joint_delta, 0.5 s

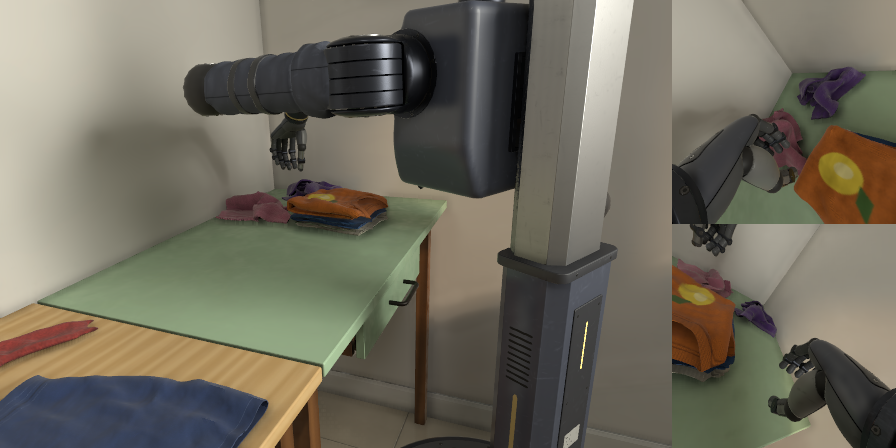R joints -11 27 -1 141 9 -71 23, 445 -255 900, 34 0 -94, 94 -1 34, 45, tips 15 17 124, 21 77 125, 4 77 125, -13 77 122, -28 79 109. L joints 87 20 -91 89 56 -74 69, 609 15 956, -6 0 -100, -99 9 5, 30, tips 15 -24 125, 21 -70 125, 4 -69 125, -13 -70 122, -27 -72 109. Torso joints 684. Base. Camera -477 675 1201, 77 -55 -31, -59 -80 -4

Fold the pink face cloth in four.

R562487469496490448502501t500499500i500500500m500501500r500500500l500500500 L475557507504533625300501t500500500i500500500m500500500r500500500l500500500 B500500500
